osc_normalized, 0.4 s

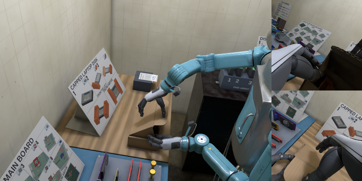R 526 65 170, -14 19 -97, 98 14 -12, 85, tips 15 -4 124, 21 96 125, 4 96 125. L 506 122 85, 90 -36 -26, -41 -90 -17, 3, tips 14 -38 125, 20 -57 126, 4 -54 126. Base. Camera 389 929 939, 20 -78 -59, -95 -30 7

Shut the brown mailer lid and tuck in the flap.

[0.046, 0.010, -0.178, -0.005, 0.007, 0.001, -0.75, 0.000, 0.000, 0.000, 0.000, 0.000, 0.000, 0.000, 0.000, 0.000, 0.000, 0.000, 0.000, 0.000, 0.000, 0.000, 1.00, 0.000, 0.000, 0.000, 0.000, 0.000, 0.000, 0.000, 0.000, 0.000, 0.000, 0.000, 0.000]
